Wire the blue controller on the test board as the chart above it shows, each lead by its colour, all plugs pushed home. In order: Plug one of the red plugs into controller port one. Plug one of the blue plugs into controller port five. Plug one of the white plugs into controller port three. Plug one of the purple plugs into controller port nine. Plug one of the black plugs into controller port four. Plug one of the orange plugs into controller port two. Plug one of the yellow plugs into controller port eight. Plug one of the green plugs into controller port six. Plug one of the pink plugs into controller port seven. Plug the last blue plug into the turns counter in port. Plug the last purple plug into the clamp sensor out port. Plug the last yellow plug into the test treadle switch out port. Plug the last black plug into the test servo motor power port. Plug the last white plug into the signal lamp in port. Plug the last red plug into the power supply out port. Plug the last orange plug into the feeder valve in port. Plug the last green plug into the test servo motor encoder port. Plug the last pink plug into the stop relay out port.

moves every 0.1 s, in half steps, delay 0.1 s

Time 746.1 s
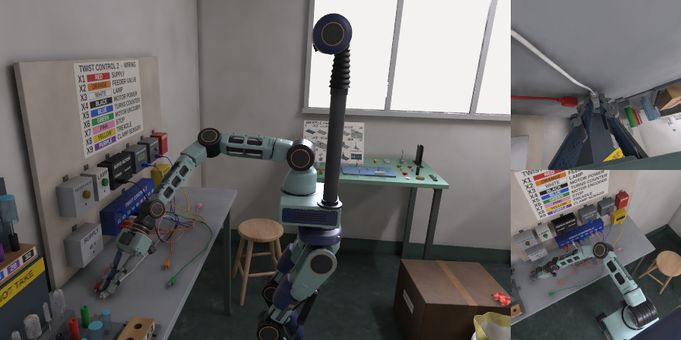C518 R388681505465563431589500455015e456591614

R500474500501506498500
R502448501502510501500
R507428504502514501500
R517416511501522498500
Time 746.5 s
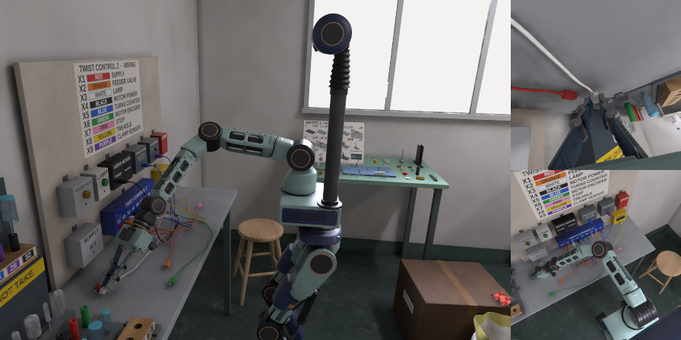C518 R388673505461563433587500450015e459574608

R525412520501528498500
R533408527502532501500
R535408531502534501500
R535406531502536501500
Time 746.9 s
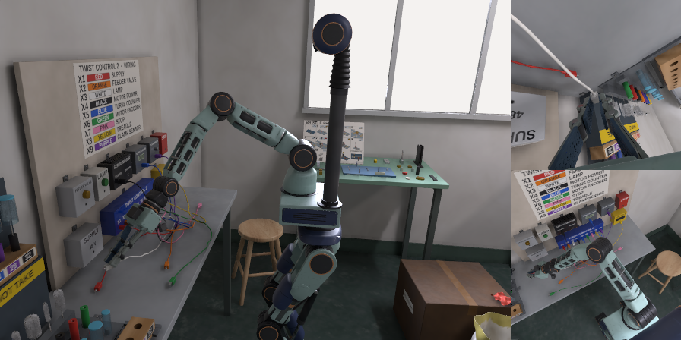C518 R394657509451564441577500436015e471549595

R538406530501538498500
R538408533501538498500
R533416537503536499500
R524432552503536499500
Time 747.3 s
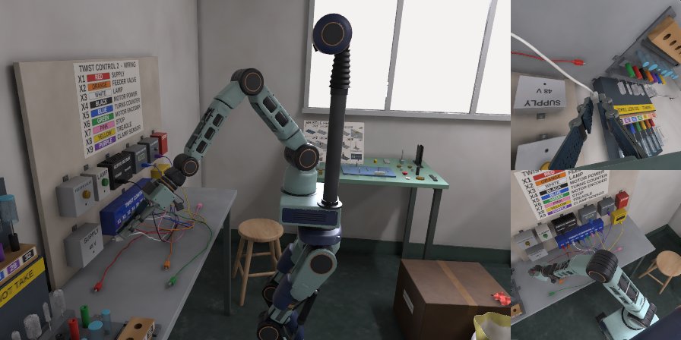C518 R402636516437564456557499418015e496527580

R515452568500536500500
R503468586500536500500
R495482600503534499500
R491490602503534499500
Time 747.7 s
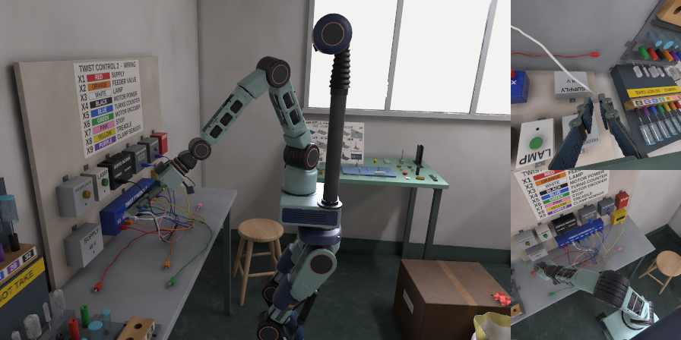C518 R405623534426564477529499404015e518519572

R488492599503534499500
R480494586503532499500
R467496569502528501500
R450502542502522501500
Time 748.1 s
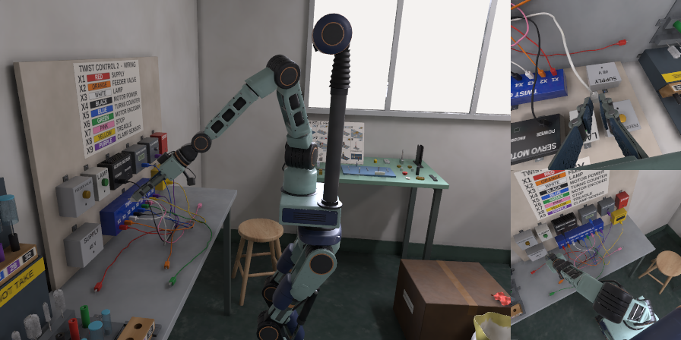C518 R401621554423564495506499400015e522521565

R440506522503518499500
R439506512501516498500
R441504508500514500500
R456502506501508503500
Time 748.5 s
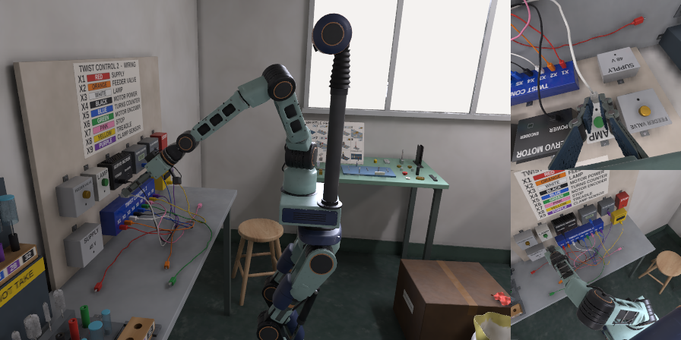C518 R388622559424564506491500400015e515531553

R472502504501504503500
R487502502500504500500
hold
R501500498
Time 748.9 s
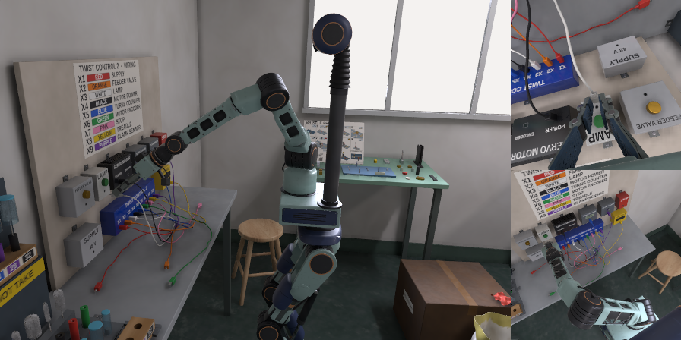C518 R383622560424564509488500401015e513534550

hold
hold
hold
R495496504
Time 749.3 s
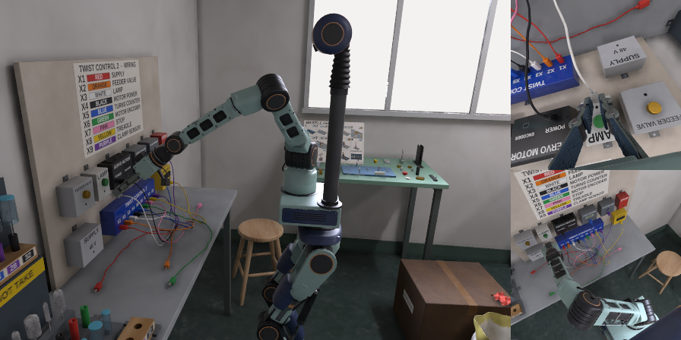C518 R383622560424564510488500401015e513535550

R488492509
R482490510
R480490509
R481494507
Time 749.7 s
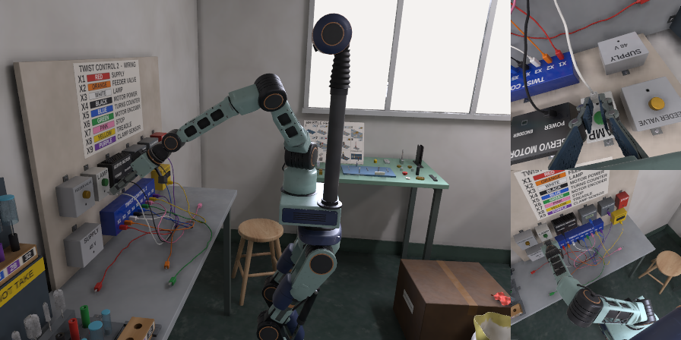C518 R379620562424564510488500401015e511535551

R481498505
R479502504
R475500503
R470500503
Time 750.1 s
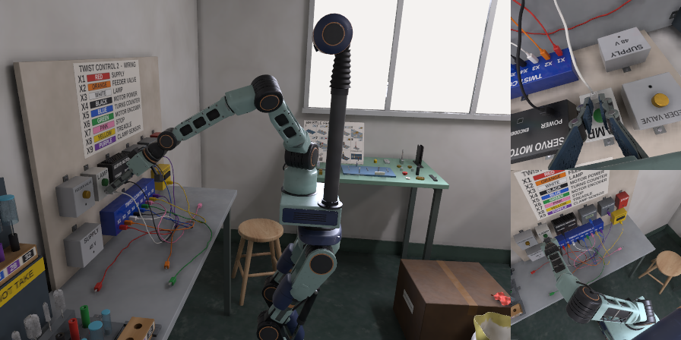C518 R376620562425565510488500401015e508536552

R469500504500498504500
R476500504
hold
hold
